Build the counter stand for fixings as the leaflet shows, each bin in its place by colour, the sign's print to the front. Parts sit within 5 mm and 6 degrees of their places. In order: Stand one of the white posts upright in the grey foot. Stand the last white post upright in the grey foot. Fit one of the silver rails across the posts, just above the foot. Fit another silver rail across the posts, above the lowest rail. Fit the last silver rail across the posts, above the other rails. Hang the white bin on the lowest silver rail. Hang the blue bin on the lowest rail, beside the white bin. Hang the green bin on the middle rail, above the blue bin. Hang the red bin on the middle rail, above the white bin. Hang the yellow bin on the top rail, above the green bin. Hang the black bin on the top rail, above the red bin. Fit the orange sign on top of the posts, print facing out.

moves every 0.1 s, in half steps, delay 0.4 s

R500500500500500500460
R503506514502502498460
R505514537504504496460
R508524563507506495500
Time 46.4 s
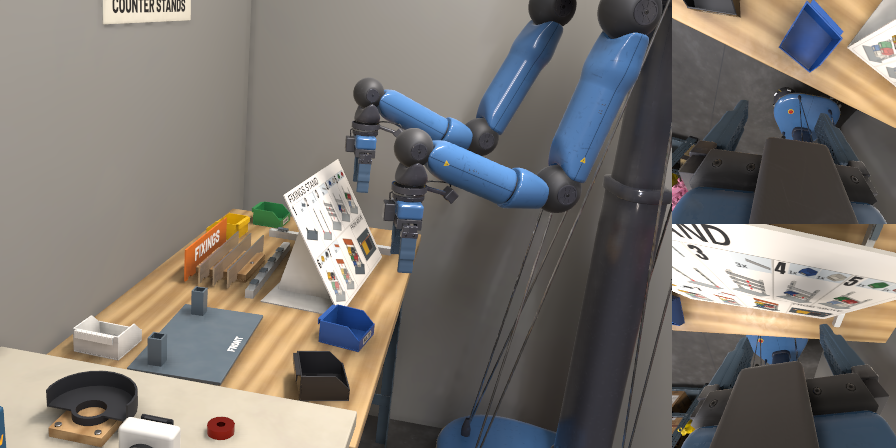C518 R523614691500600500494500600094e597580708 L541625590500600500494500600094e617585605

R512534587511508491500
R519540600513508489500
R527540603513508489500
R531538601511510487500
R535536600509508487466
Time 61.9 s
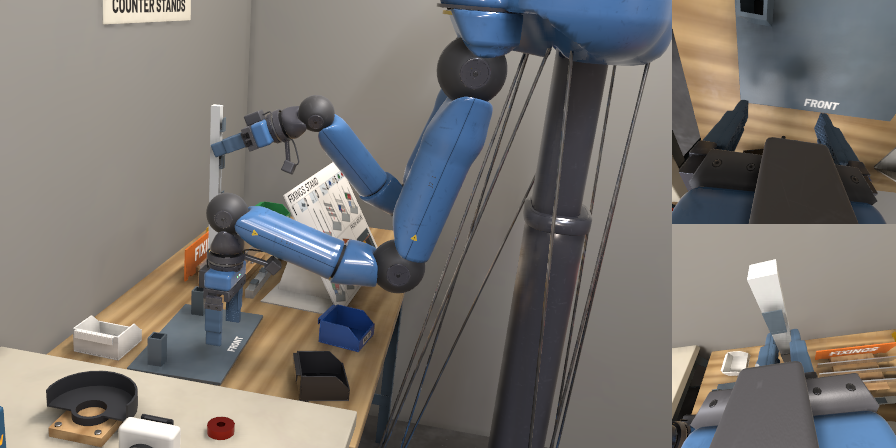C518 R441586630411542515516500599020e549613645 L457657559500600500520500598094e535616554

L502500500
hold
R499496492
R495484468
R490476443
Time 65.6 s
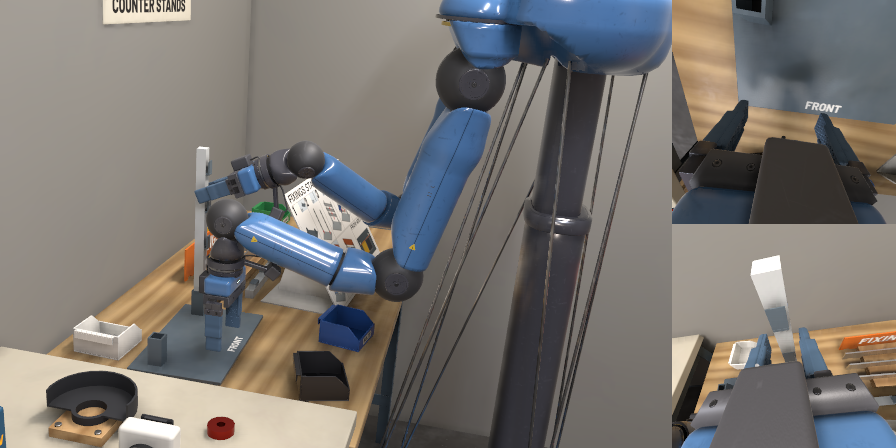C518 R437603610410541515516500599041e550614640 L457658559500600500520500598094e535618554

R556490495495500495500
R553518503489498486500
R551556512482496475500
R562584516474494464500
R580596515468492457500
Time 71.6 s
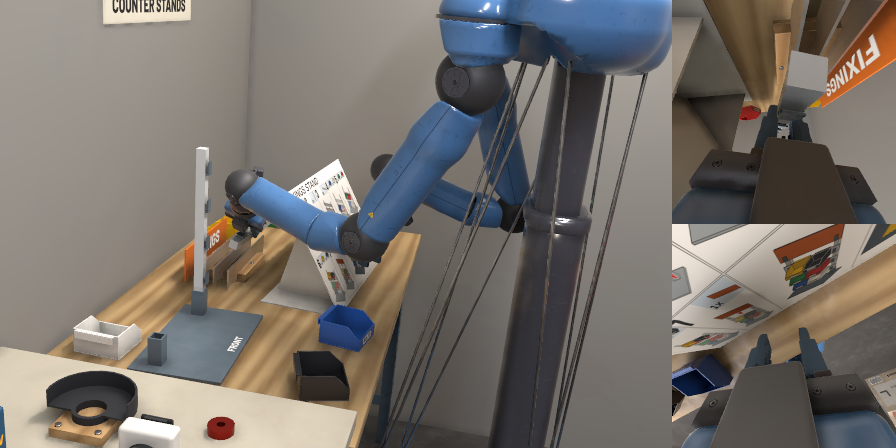C518 R531654660492600500561505579041e613614657 L457638669501566575410468529019e521609578

L457386471509510553500
L454390459505506554500
L455394451503506554500
L455402439499504553500
L457408428495500554500
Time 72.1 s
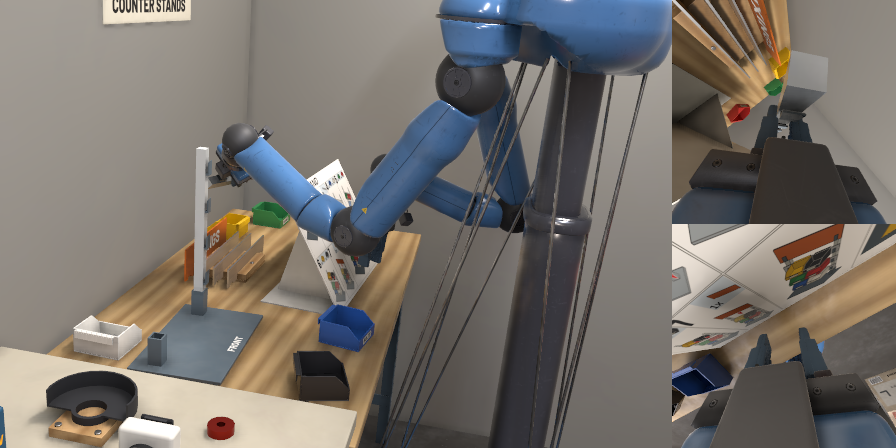C518 R531654660492600500561505579041e613614657 L445605667482554583443426536019e517607579

L458418418489498555500
L460434405482496552500
L462460393475494547500
L464486384468492540500
L470506381463492531500
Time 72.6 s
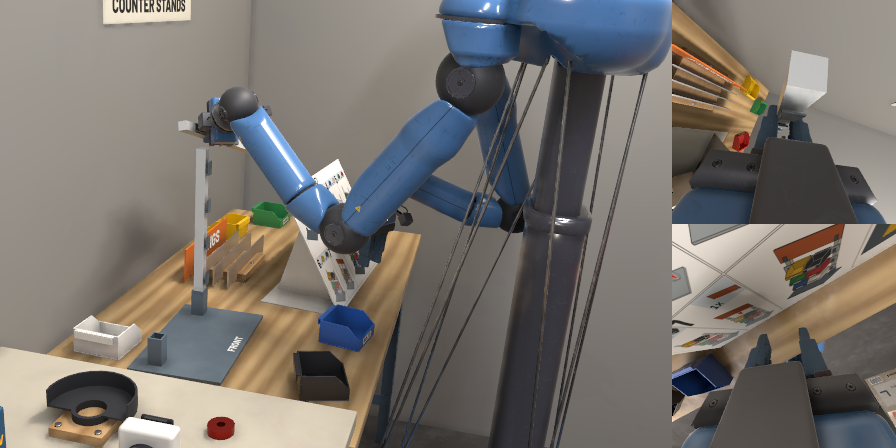C518 R531654660492600500561505579041e613614657 L432578650460541582490409541019e511605576

L473518379462490525500
L481528377461490519500
L489534376458492515500
L497534377457494511500
L504534378459492507500
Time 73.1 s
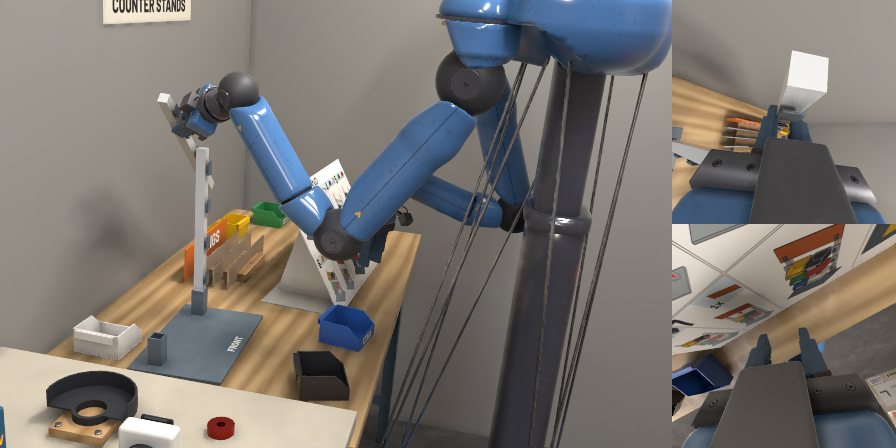C518 R531654660492600500561505579041e613614657 L421573615438546563521432570019e509606565

L511534376458492503500
L518534377460494501500
L527532382461496497500
L530528389462496494500
L528522412471496495500
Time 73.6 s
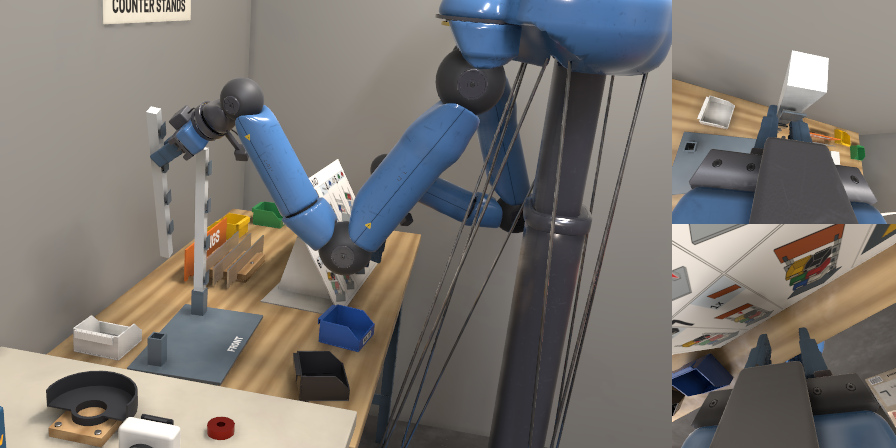C518 R531654660492600500561505579041e613614657 L421582581429560536520469593019e512609556

L522516439481496495500
L513508469
L505504493
L500500502500500500500
hold
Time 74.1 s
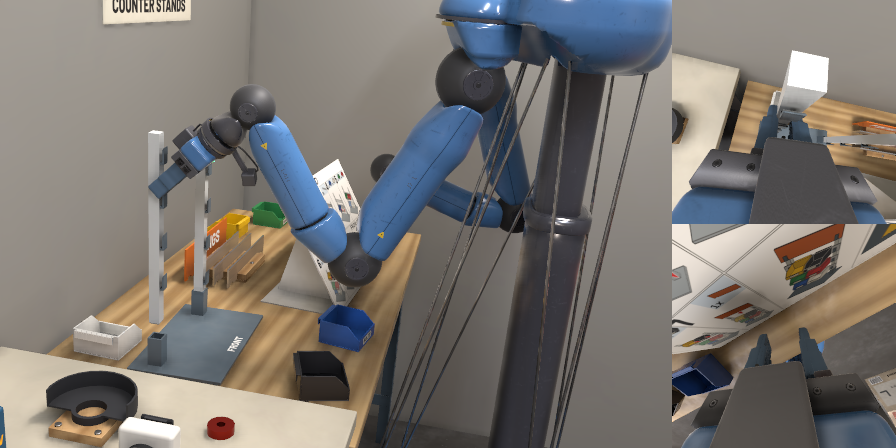C518 R531653659492600500561505579041e613614657 L427588555430570514517497599019e516611550

hold
L502498500498500500500
L502504500
L502512500500500502500
L502518500500500502500
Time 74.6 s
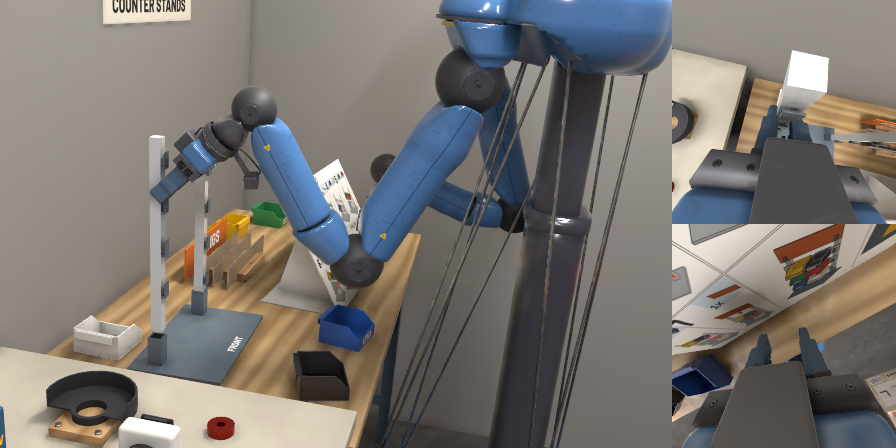C518 R531654660492600500561505579041e613614657 L428589553431571512517499599019e517611550

L502518500
L502524500
L502536500
L502540500
L502540500
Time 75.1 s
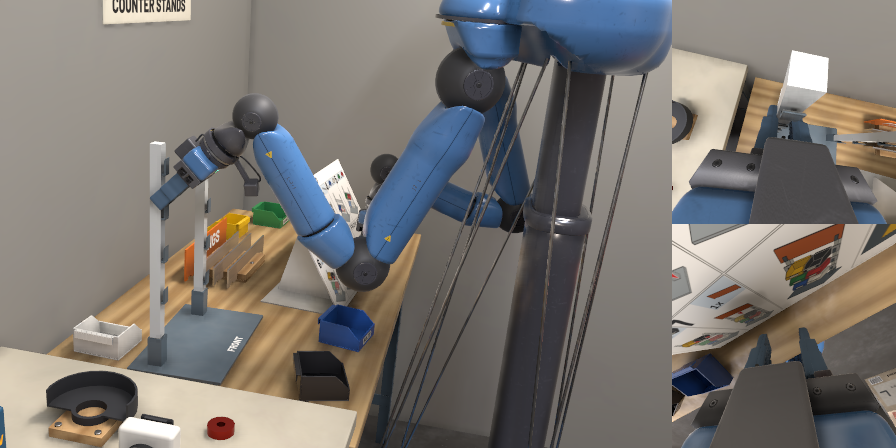C518 R531654660492600500561505579041e613614657 L428593553430571512517500599019e520613550

L502534500
L502524500
L502514500
hold
L500502500
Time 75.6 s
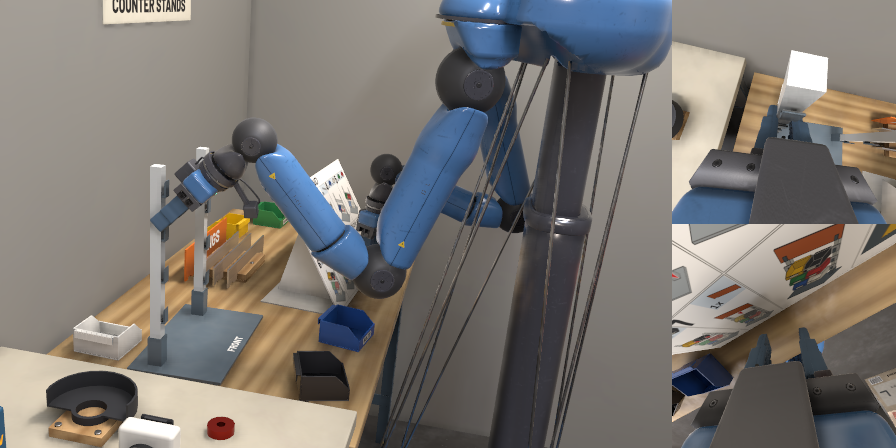C518 R531654660492600500561505579041e613614657 L429603553430571511517500599019e528616551

hold
hold
L500500500500500500500
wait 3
L500498500
hold
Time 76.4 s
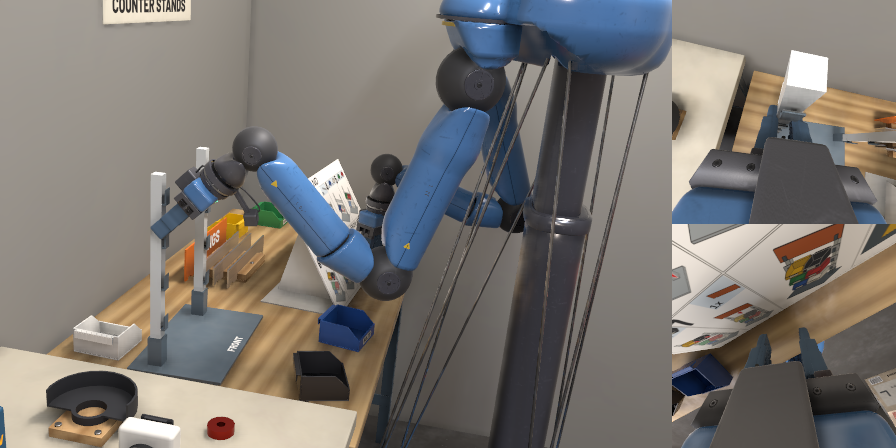C518 R531654660492600500561505579041e613614657 L429605553430570512517500599019e530617551

hold
hold
L500500500500500500521
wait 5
L506494499
L522480496
L535468494500500500492
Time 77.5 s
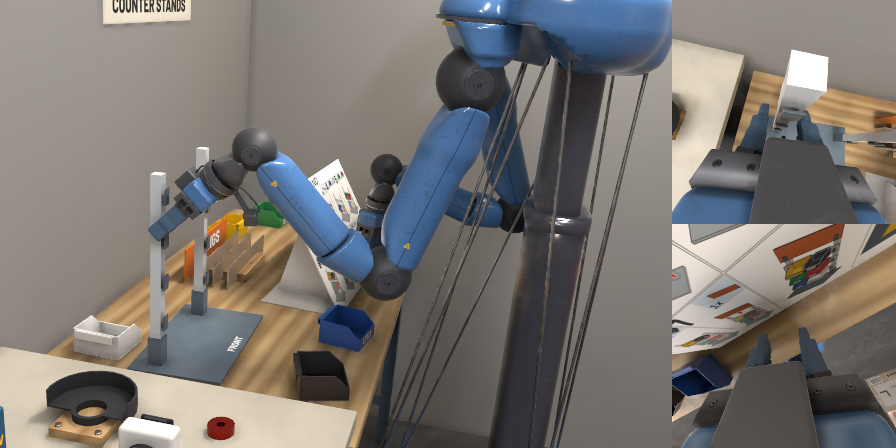C518 R531653660492600500561505579041e613614657 L429605553430570512517500599040e530616551

L542470495499498496500
L538488498502496489500
L530530507508490476500
L523570518512484463500
L516592544519480454500
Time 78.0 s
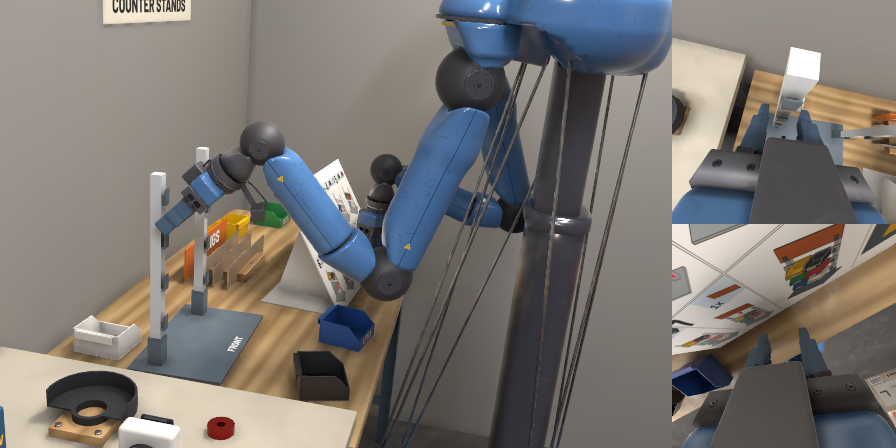C518 R531654660492600500561505579041e613614657 L434600552430571511516500599040e530617550

L507600566522478450500
L495596576522474452500
L481588576517466459500
L463580559510452466500
L447572535501440471500
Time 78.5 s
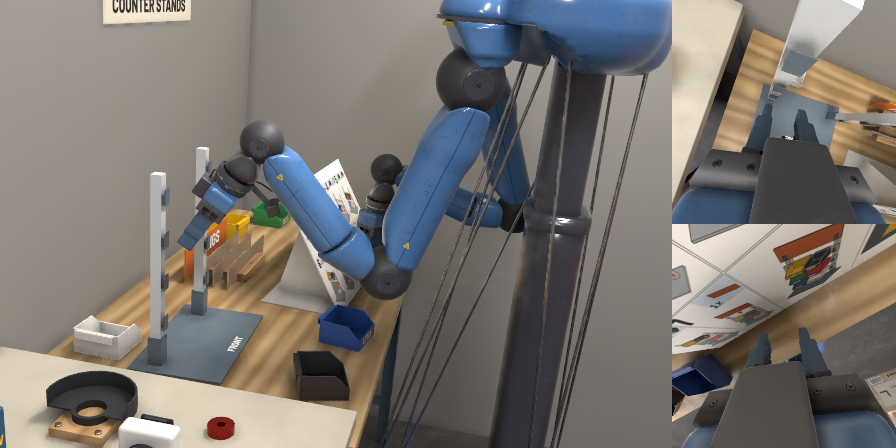C518 R531653659492600500561505579041e613614657 L441615559453587513500486599032e528616553

L439564512492436477500
L435558497485434484500
L435550485481432493500
L437544478478434500500
L443536475474436504500
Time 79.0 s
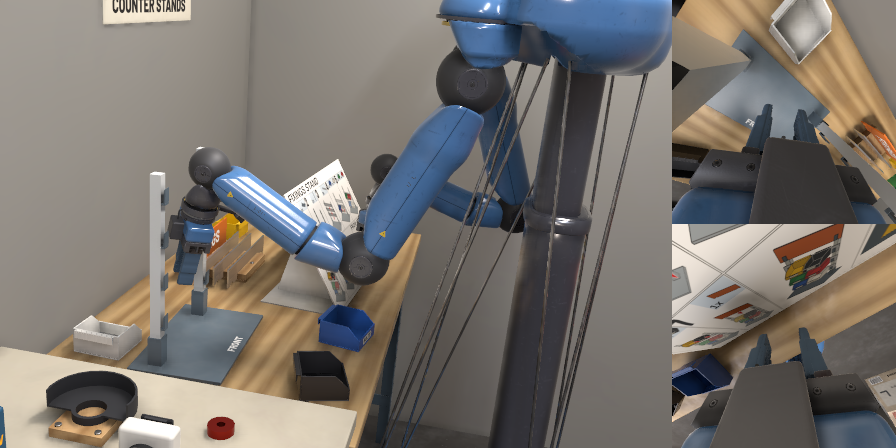C518 R531653660492600500561505579041e613614657 L433637574480597510458482589032e518612558

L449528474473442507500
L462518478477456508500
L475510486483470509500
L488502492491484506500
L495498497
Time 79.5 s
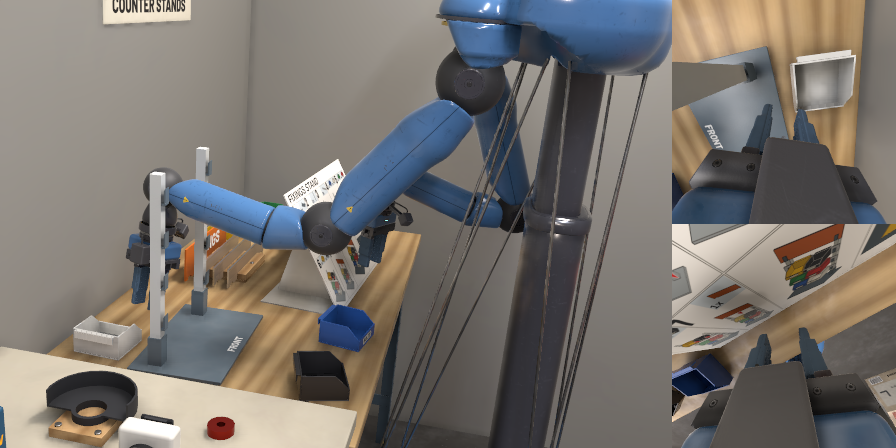C518 R531653660492600500561505579041e613614657 L415652570490597479410500543032e497597566

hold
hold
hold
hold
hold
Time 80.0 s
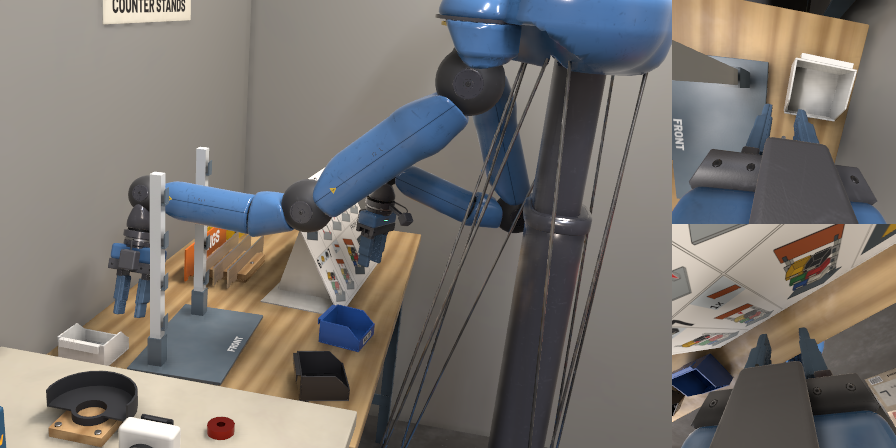C518 R531653660492600500561505579041e613614657 L411654567492594467403500524032e493593568

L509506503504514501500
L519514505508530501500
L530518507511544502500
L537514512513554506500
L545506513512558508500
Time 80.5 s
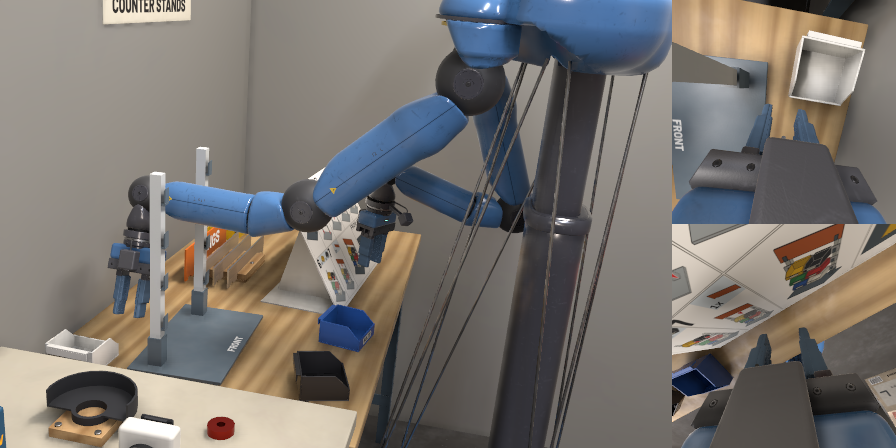C518 R531654660492600500561505579041e613614657 L411654567492594467403500525032e493593568

L549496512510558512500
L550482508507556517500
L553468499501556520500
L554452485494554525500
L558440474489550530500
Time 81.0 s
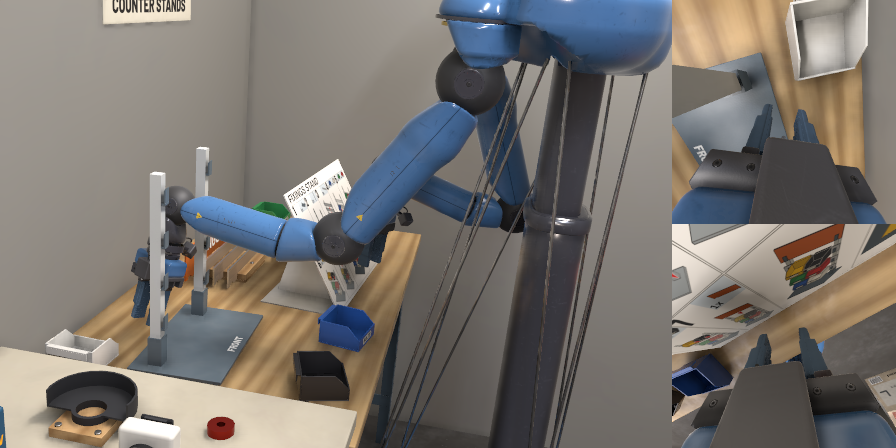C518 R531653660492600500561505579041e613614657 L421657570475596486426490567032e516611561

L563428467485546533500
L569418466479542534500
L570412468477536532500
L564414473478530528500
L551432479481524521500
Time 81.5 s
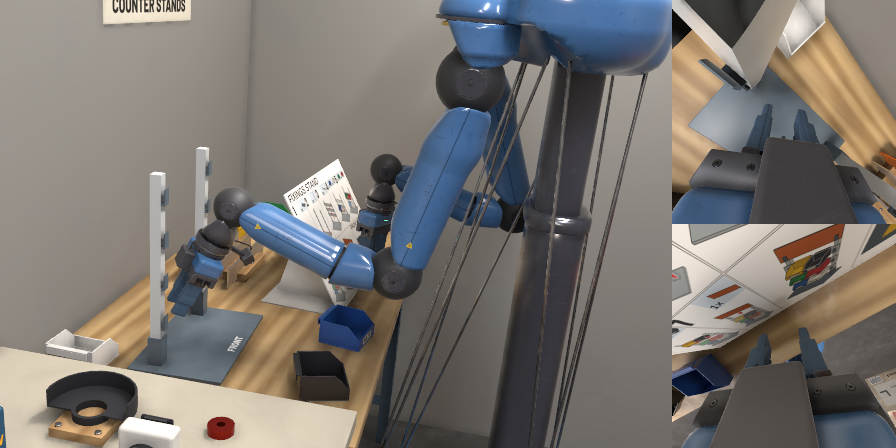C518 R531654660492600500561505579041e613614657 L436645567450586502473482595032e544620554

L534454486487516516500
L515476493493506509500
hold
hold
hold
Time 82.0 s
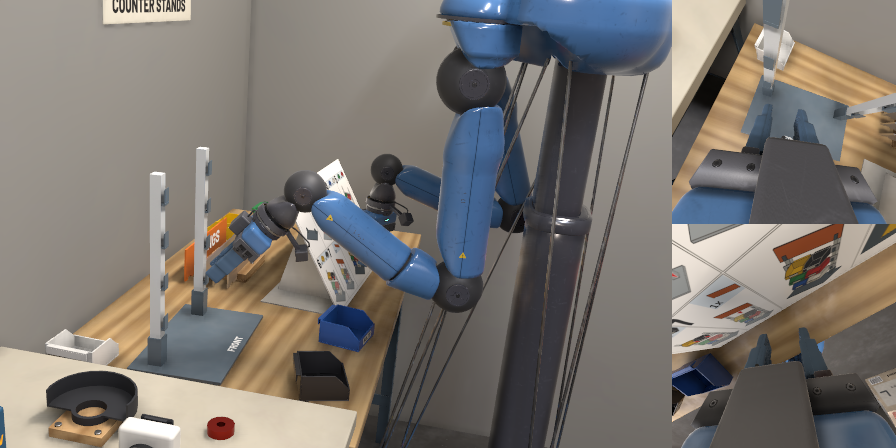C518 R531653660492600500561505579041e613614657 L454624560430571505505498600032e566620552

B499500500
B490500500
L502498500 B476500500
B465500500
B465500500
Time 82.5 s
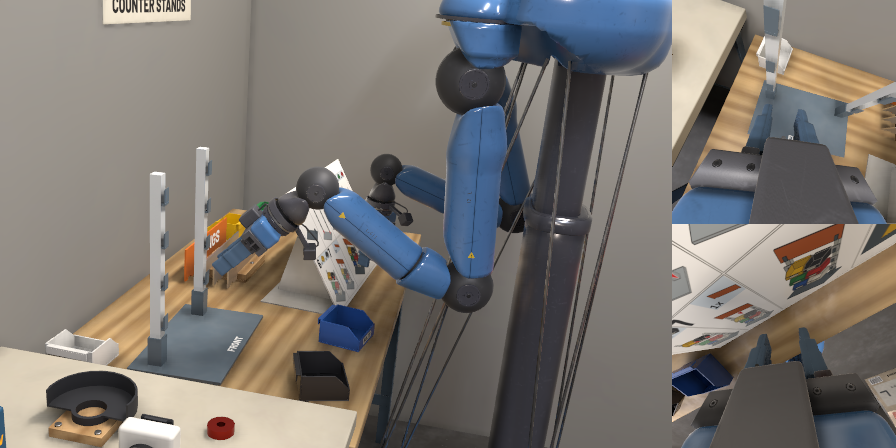C518 R531654660492600500561505579041e613614657 L455622559428569505507500600032e567620552

B475500500
B491500502
B502502508
B507504519
B507506531
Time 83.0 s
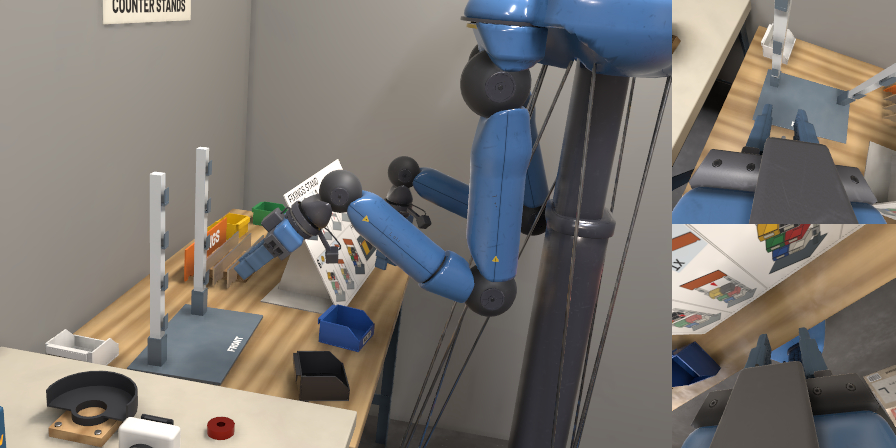C518 R544653657492600500561505579041e626614654 L468622557428569505506500600032e579620549

B506507541
B506509550
B506511558
B508513564
B510514570
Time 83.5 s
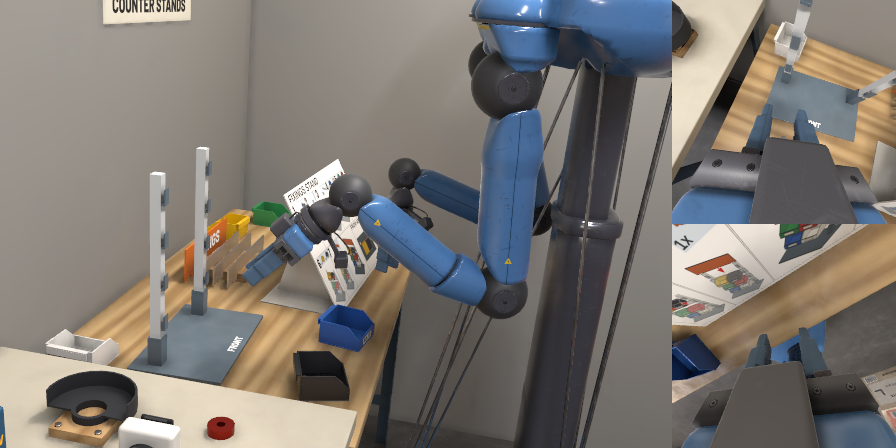C518 R538654651492600499555505583041e620614654 L470622546428570499499500600032e583620545

B511514574
B510514576
B510515576
B510515574
B509514571
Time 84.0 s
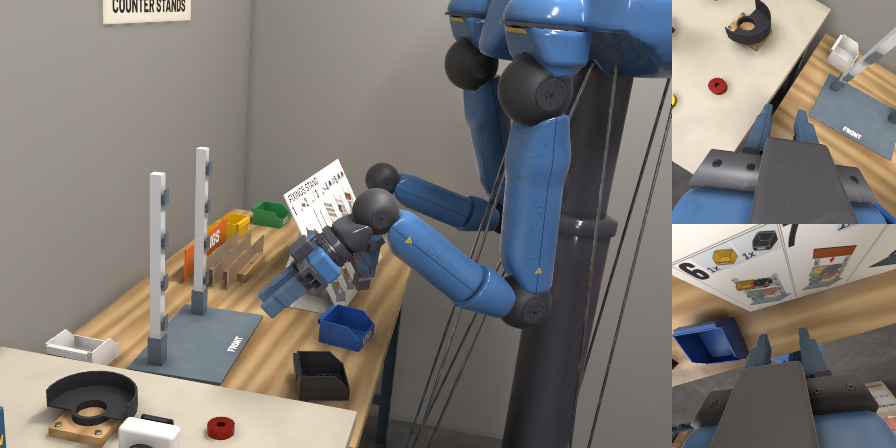C518 R525654631492600497536505593041e605614652 L481622513430569484478500597032e590620538

B509512567
B508511561
B507510553
B506508543
B505506534
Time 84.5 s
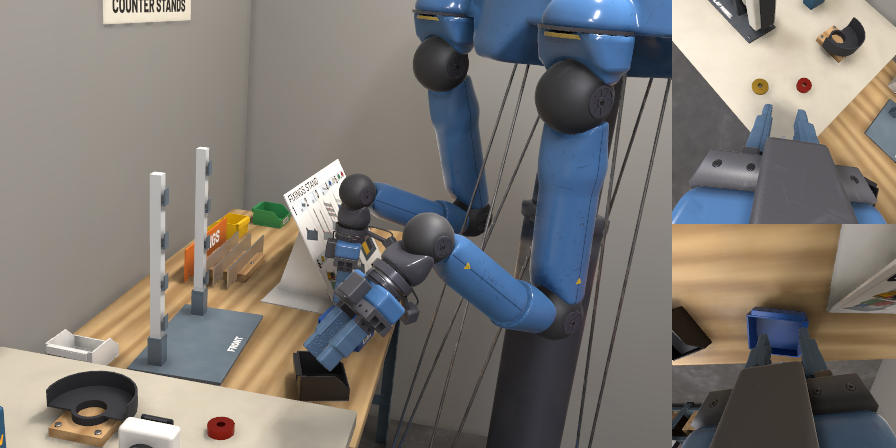C518 R512653597494600495505505600041e579614641 L506622471438569463449500586032e603620529

B504504524
B502503512
hold
hold
hold
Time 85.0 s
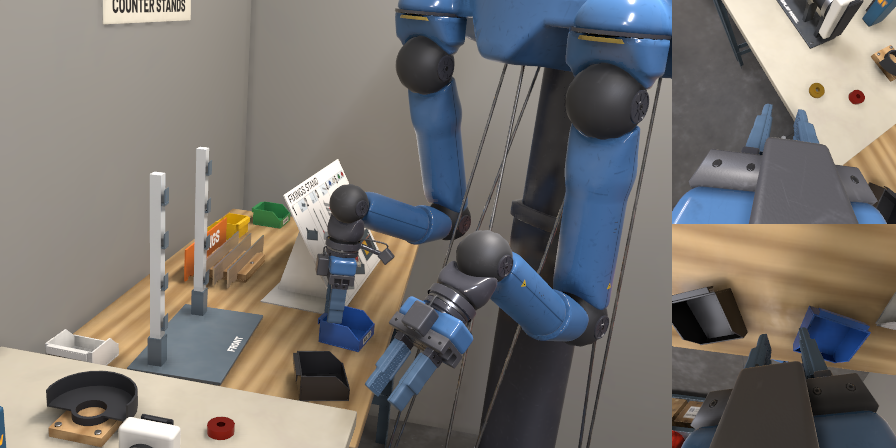C518 R509653578494600494488505599041e570614634 L524622453445569453435500576032e610620526

hold
hold
hold
R475510490499492502491
R449520478499482504500
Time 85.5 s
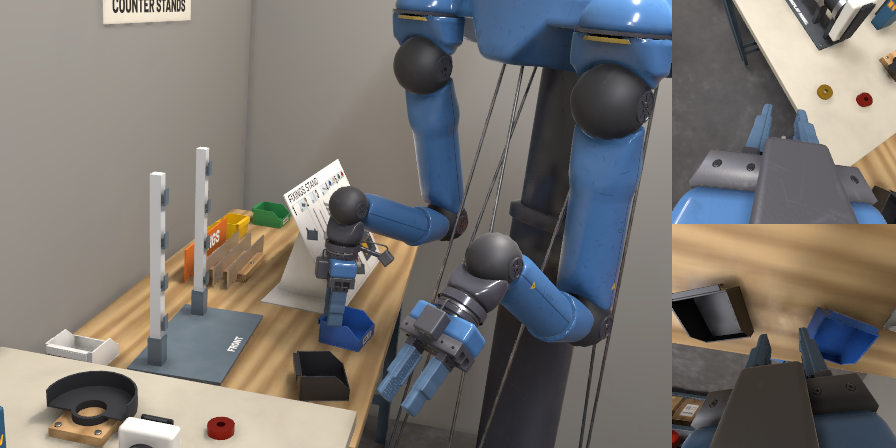C518 R509653576494600494486505599041e568614633 L527622451446569452433500575032e611620526

R422528471499474504500
R400530468498470506500
R387528468499466509500
R384524473499466509500
R382516482499466509500
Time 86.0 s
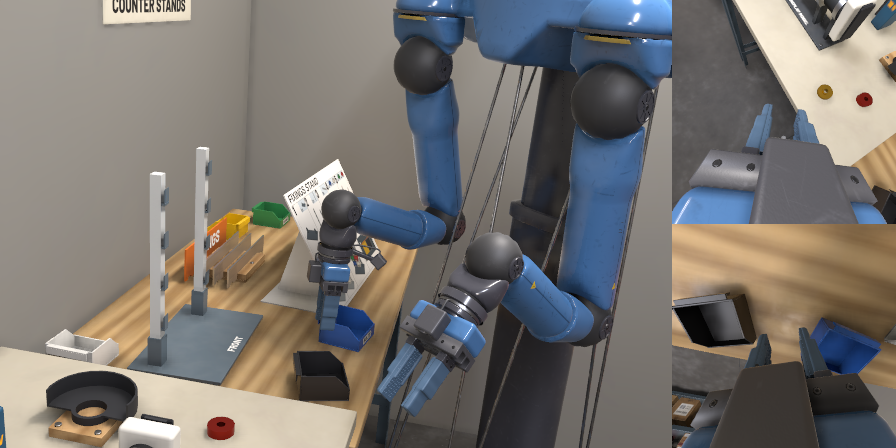C518 R501657573493600493477505597031e563617625 L527622451446569452433500575032e611620526

R379510490499466512500
R379506497502468511500
R379502504502470511500
R379498511502470511500
R380494517502470511500
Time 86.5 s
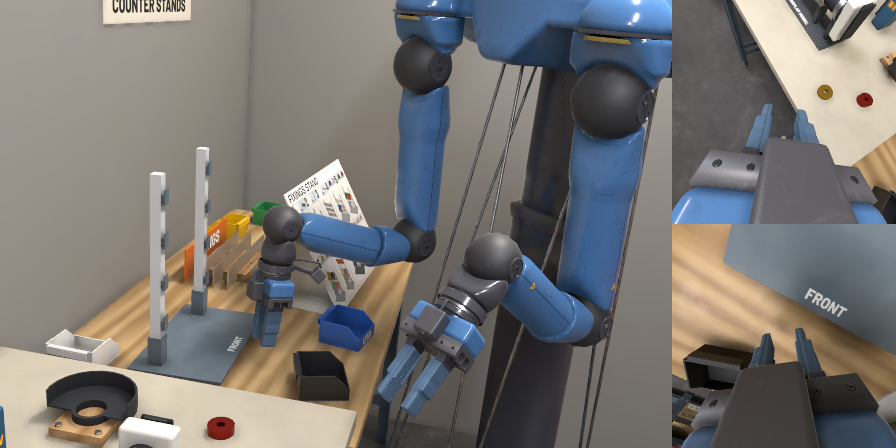C518 R469663566489599489447504585032e543621609 L527622451446569452433500575032e611620526

R381488518501470513500
R382480514498468513500
R385470496491466513500
R392462472482464514500
R412462444476462512500
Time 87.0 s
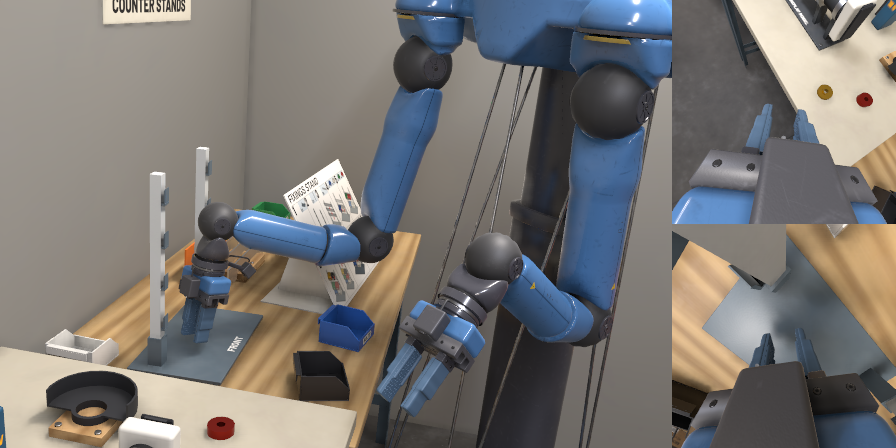C518 R436663568484598486425497566032e518617601 L527622451446569452433500575032e611620526

R437470427471462506500
R467484432473470500500
R490496449480478498500
R501500471490488497500
R503498490496496499500
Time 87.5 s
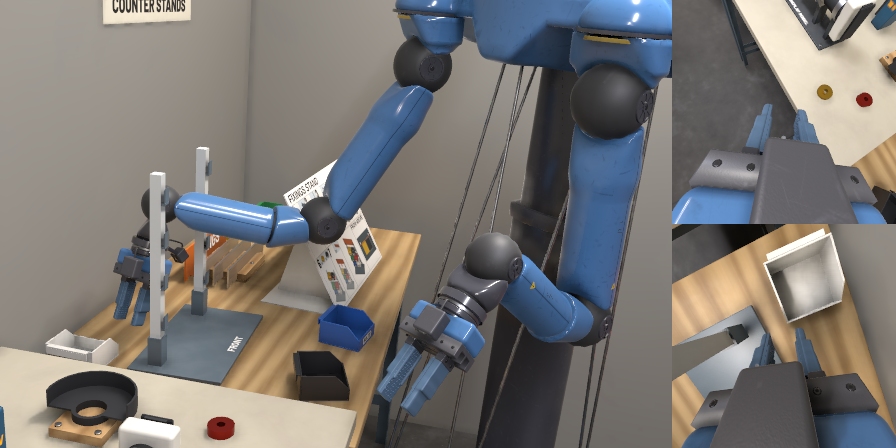C518 R407655561481592465407495537032e494606598 L527622451446569452433500575032e611620526

hold
R500500500
hold
R500502500
R499518494
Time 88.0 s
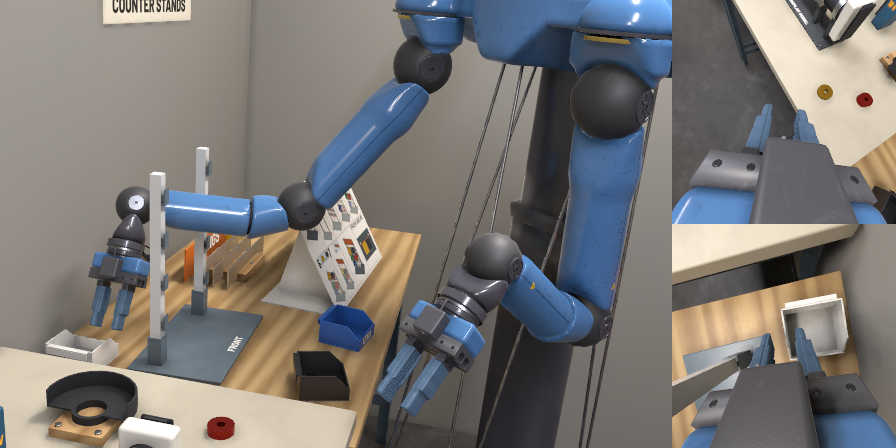C518 R405654552489587452403500524032e490602597 L527622451446569452433500575032e611620526

R495536489
R495546486
R497548488500500500490
R498542489
R497532490
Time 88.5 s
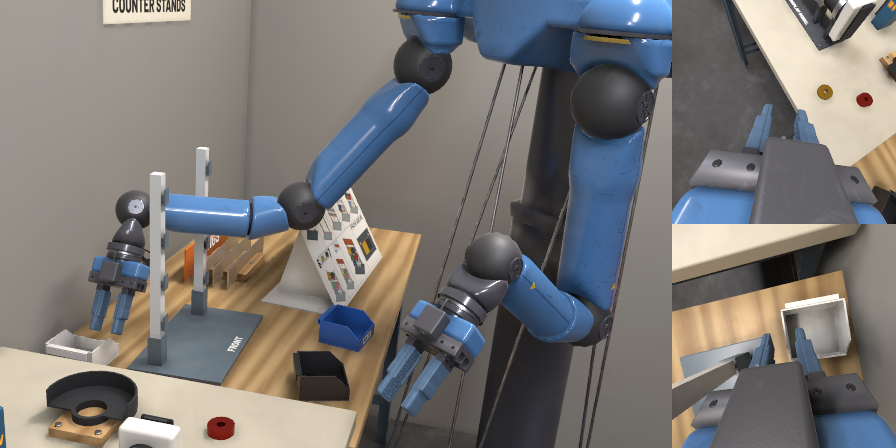C518 R404657551489587452403500524032e489602597 L527622451446569452433500575032e611620526

R501518496
hold
R500500500
R500500500500502500478
hold
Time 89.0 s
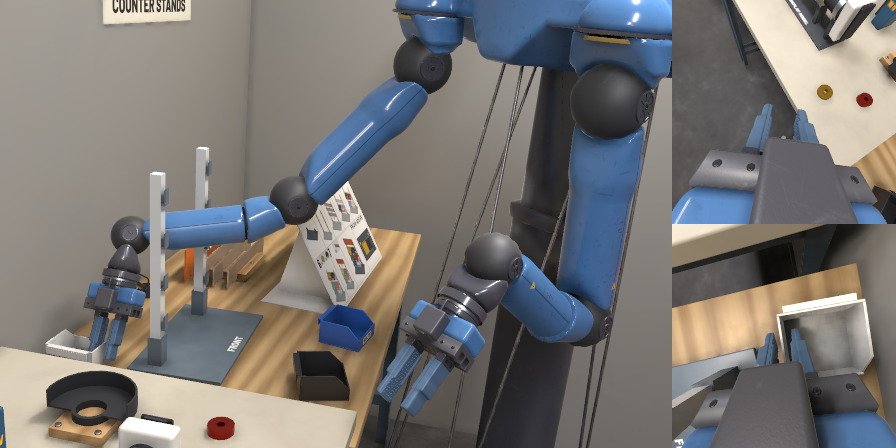C518 R403668548489587451403501523022e486599595 L527622451446569452433500575032e611620526

hold
hold
R500496500
R500482500
R500466500
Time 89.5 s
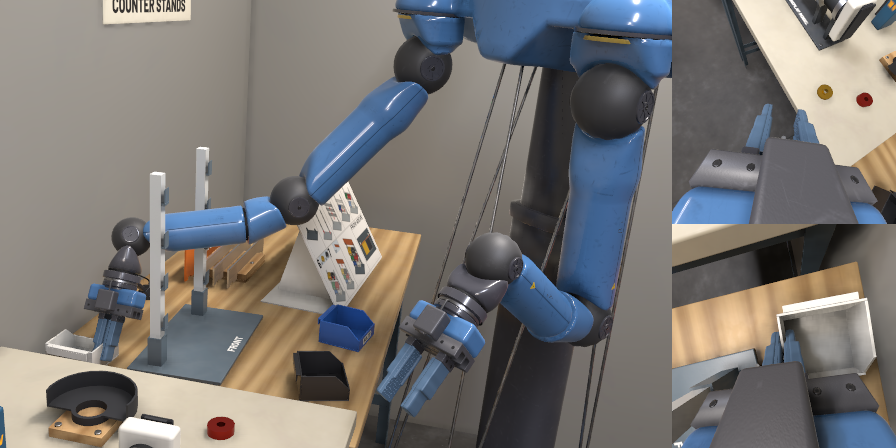C518 R403668548488587452403500524007e486599595 L527622451446569452433500575032e611620526

R500450500
R500442500
R500450500
R500464500
R500480500
hold
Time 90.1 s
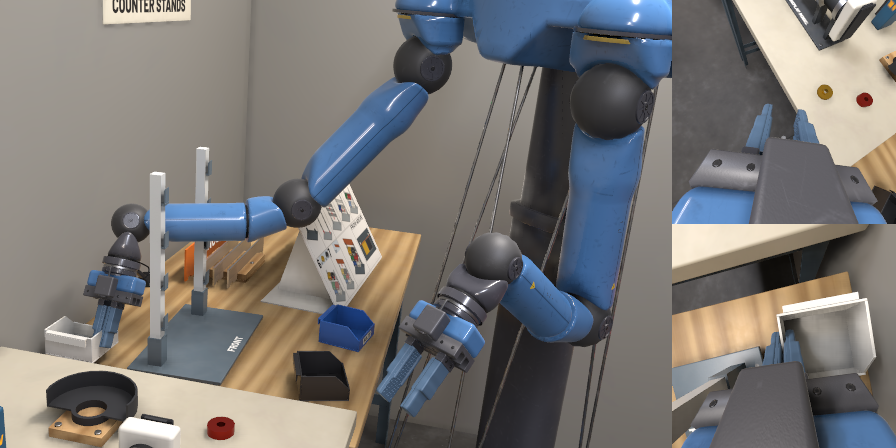C518 R403660548488587452403500525007e487600595 L527622451446569452433500575032e611620526

hold
R500502527506506505500
R506502556515516506500
R529506575521526505500
R554506583524530505500
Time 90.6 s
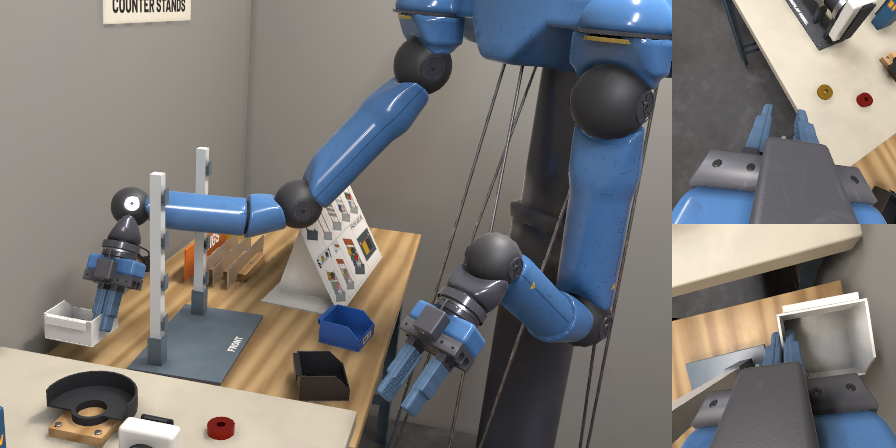C518 R403654548488587452403501524007e488600595 L527622451446569452433500575032e611620526

R580504570522532501500
R599498551516532499500
R608490531510528497500
R611482513502522497500
R608470494496516499500
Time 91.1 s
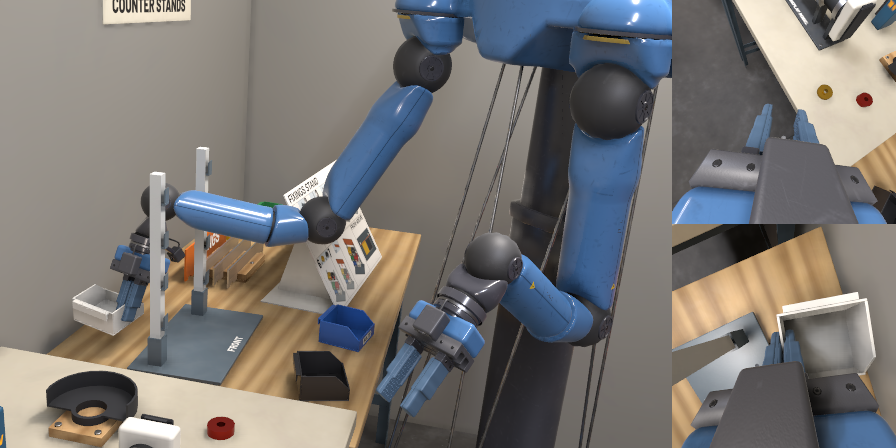C518 R414655567476593473412490546007e506612600 L527622451446569452433500575032e611620526

R604460476487508501500
R601452466483504503500
R597448464482502502500
R595446467482500502500
R589446473482498502500
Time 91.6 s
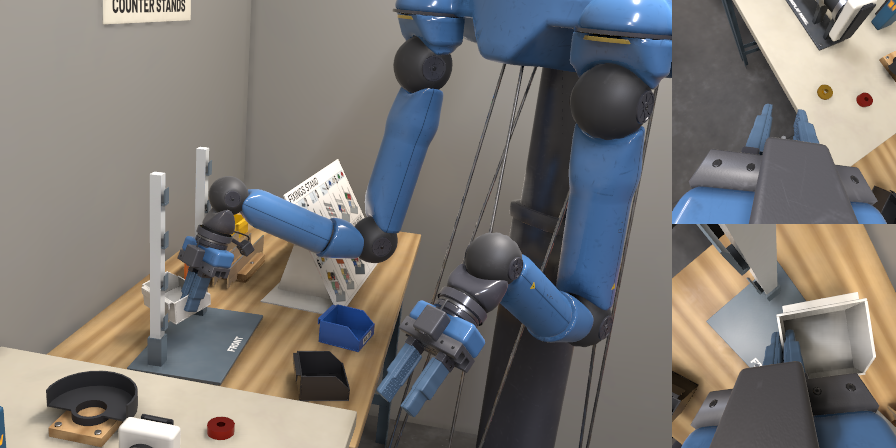C518 R444648569471593477422491562007e532620605 L527622451446569452433500575032e611620526

R570456481486498499500
R549470486490498500500
R526484491
hold
R500500500498500499500
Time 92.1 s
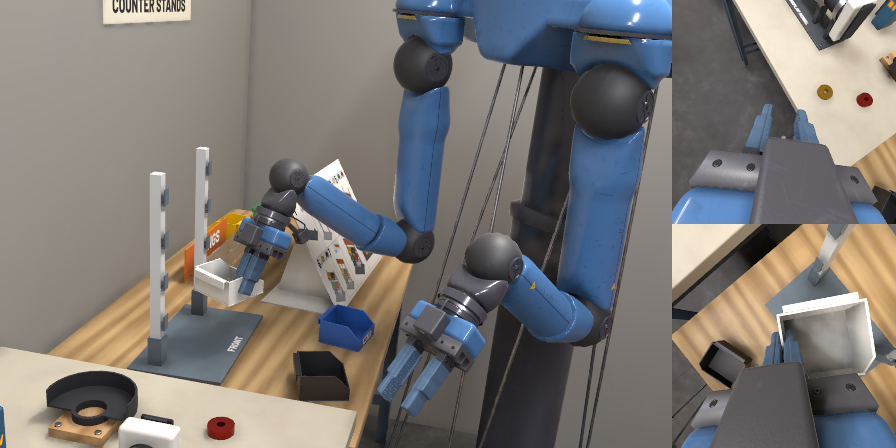C518 R466635562469588464423498563007e548620611 L527622451446569452433500575032e611620526

hold
hold
R500498500
R500492500e498494499 L500492500e500494500
R500482500e500482500 L500482500e500482500
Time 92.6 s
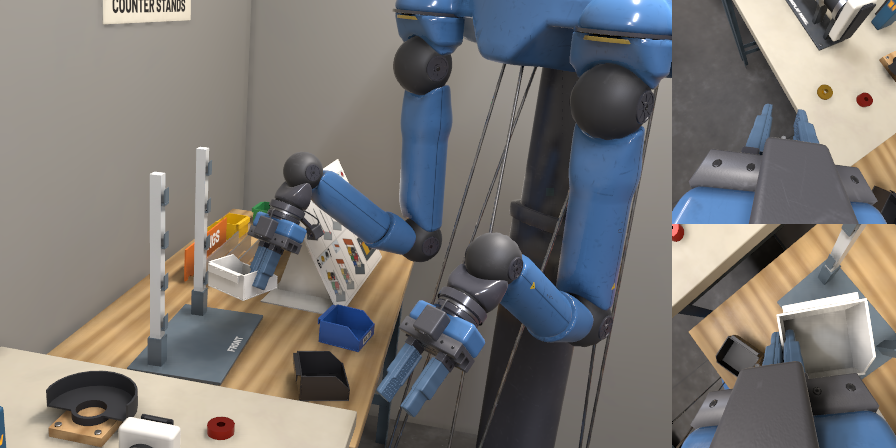C518 R471632561469587461422501563007e552620613 L527622451446569452433500575032e611620526

R500470500e500468500 L500470500e500468500
R500458500e498462499 L500460500e500462500
R500450500e494460498 L502450501e495460496
R500450500e494460498 L502450501e495460496
R500456500e498460499 L500456500e498460499
R500460500e500460500 L498460499e500460500
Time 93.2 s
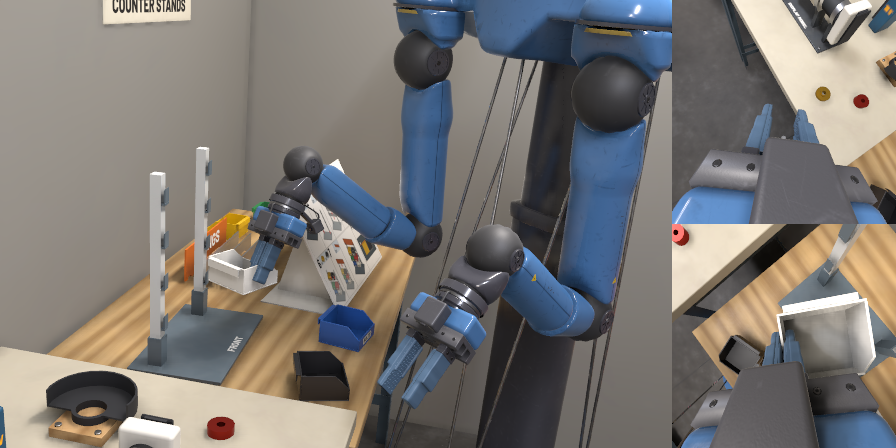C518 R471627560469587461422501563007e552614613 L527617451446569452433500575032e610614526

R502460501e500460500 L500460500e500460500
R502460501e500460500 L500460500e500460500
R500460500e500460500 L500460500e500460500
R500460500e500460500 L500460500e500460500
R500460500e500460500 L500460500e500460500
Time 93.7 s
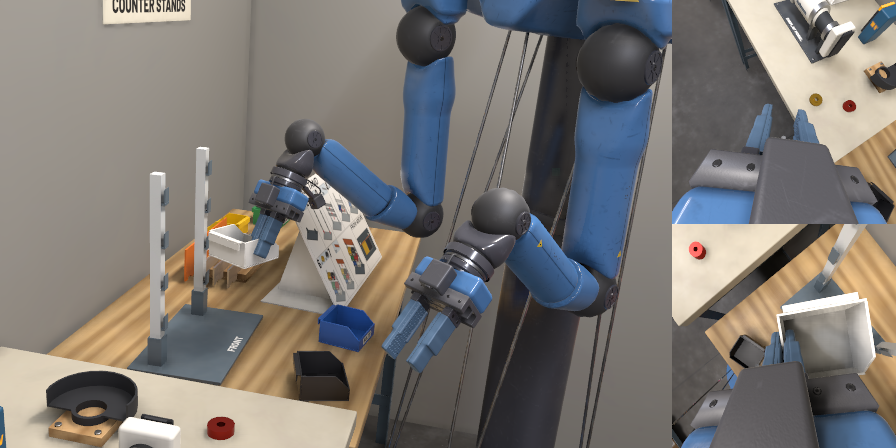C518 R471615560469587461422501563007e551605613 L527605451446569452433500575032e610605525

R500462500e502460501 L500462500e502460501
R500460500e500460500 L500460500e500460500
R502460501e500460500 L502460501e500460500
R502460501e500460500 L500460500e502460501
R500466500e503460502 L500466500e503460502
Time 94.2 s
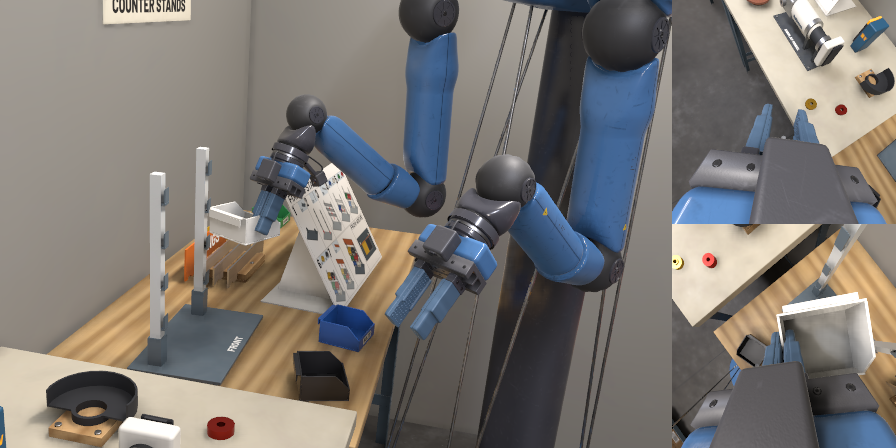C518 R471603560469587461422501563007e551592613 L527593451446569452433500575032e610592525

R500476500e506462502 L500476500e506462505
R500488500e505478504 L500488500e505478504
hold
hold
hold
